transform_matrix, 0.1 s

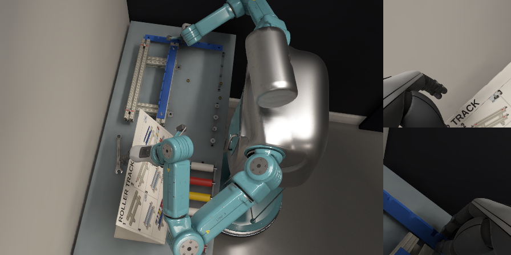R 395 -476 828, 14 0 -99, 1 -100 0, 0, tips 15 41 124, 21 55 126, 4 55 125. L 419 236 1142, 0 0 -100, -100 0 0, 96, tips 15 12 123, 21 -106 124, 4 -106 125. Base. Camera 262 657 2365, 2 -42 -91, -99 -14 4
right matrix: 0.990 0.009 0.143 0.395 0.009 -1.000 0.001 -0.476 0.143 0.000 -0.990 0.828; gripper: 0.000; thumb: 0.015 0.041 0.124; index: 0.021 0.055 0.126; middle: 0.004 0.055 0.125
left matrix: 0.000 -1.000 0.000 0.419 -1.000 0.000 0.000 0.236 0.000 0.000 -1.000 1.142; gripper: 0.096; thumb: 0.015 0.012 0.123; index: 0.021 -0.106 0.124; middle: 0.004 -0.106 0.125
base: 0.000 0.000 0.000

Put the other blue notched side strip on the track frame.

right matrix: 0.990 0.009 0.142 0.395 0.009 -1.000 0.001 -0.476 0.142 0.000 -0.990 0.835; thumb: 0.016 0.054 0.119; index: 0.020 0.046 0.122; middle: 0.004 0.051 0.123
